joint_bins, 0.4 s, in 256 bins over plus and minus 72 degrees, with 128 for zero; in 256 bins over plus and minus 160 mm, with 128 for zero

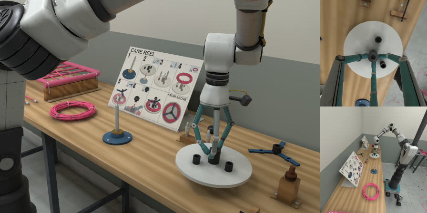R joints -41 134 15 106 -64 50 42, 473 -304 95, 0 0 -100, -98 21 0, 21, tips 0 -24 199, 17 11 199, -6 4 198. Torso joints 340. Camera -165 -786 522, 63 69 -35, 74 -67 2

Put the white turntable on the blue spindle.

131 128 128 128 129 130 128 7 128 130 127 125 126 127 131 126 127 128
